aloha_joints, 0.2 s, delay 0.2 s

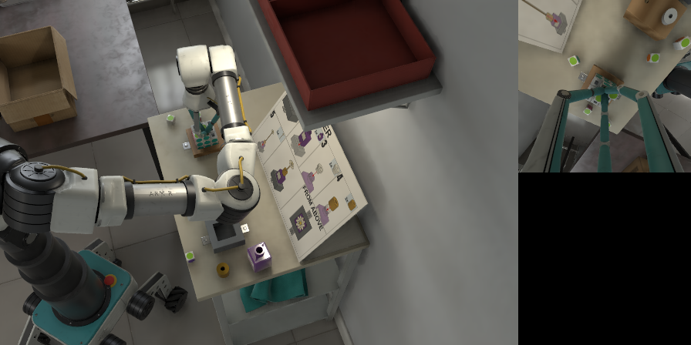R joints 55 49 -58 96 -112 96 82, 511 -225 88, 0 0 -100, -73 68 0, 0, tips 0 -6 200, 6 3 200, -6 3 200. Torso joints 408. Camera -162 -789 1389, 42 24 -87, 48 -88 -1
[0.968, 0.853, -1.004, 1.677, -1.958, 1.680, 1.435, 0.00, 0.000, -0.006, 0.200, 0.006, 0.003, 0.200, -0.006, 0.003, 0.200, 0.408]

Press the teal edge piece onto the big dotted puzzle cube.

[0.952, 0.848, -1.013, 1.656, -1.972, 1.656, 1.422, 0.00, 0.000, 0.004, 0.196, -0.008, -0.005, 0.194, 0.007, -0.004, 0.194, 0.408]
